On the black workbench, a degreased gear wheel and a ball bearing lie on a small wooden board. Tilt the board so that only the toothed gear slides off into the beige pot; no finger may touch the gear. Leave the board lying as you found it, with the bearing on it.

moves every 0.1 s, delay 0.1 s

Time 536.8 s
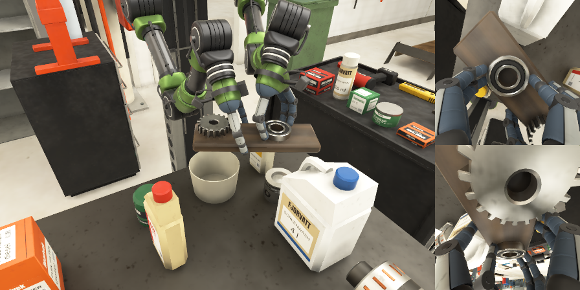C537 R512603396532595501500499600093t500442646i512553647m488553647e466616461 L533598395516598486429501429067t500543646i512459647m488460647e532591489

Li500512499m500511499
Lt500483497i500514498m500513498
hold
Lt500484498
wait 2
R504496502501500499500 L503499503499500499500
R508497502500500497500 L508499503499500498500
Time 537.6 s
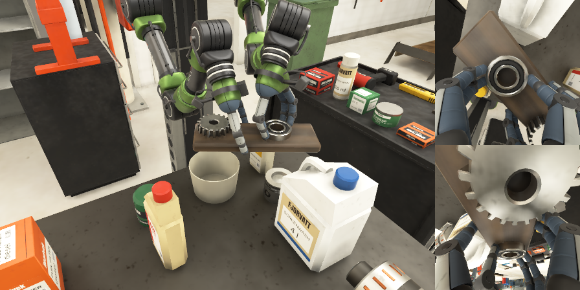C537 R513603396532595501500500600093t500442646i512553647m488553647e466616461 L533598395516598486429501429064t500541645i512459646m488459646e532591489

R517500503500500495500 L516500504499500496500
R524503504500500493500 L523502504500499494500
R532507504500499491500 L530504505500498491500
R536509504501499489500 L534506505500498489500
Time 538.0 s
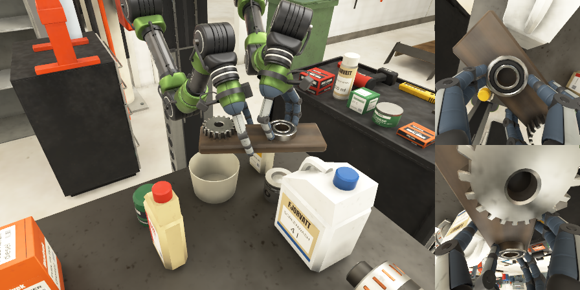C537 R518605396537593501499500600093t500442646i512553647m488553647e467618463 L538598396521597486430505429064t500541645i512459646m488460646e534591489

R538512503501499488500 L536507504499499488500
R538512503500499487500 L536507504499499488500
R535513503500500488500 L533508504499500489500
R530512503500500489500 L528509503500500490500
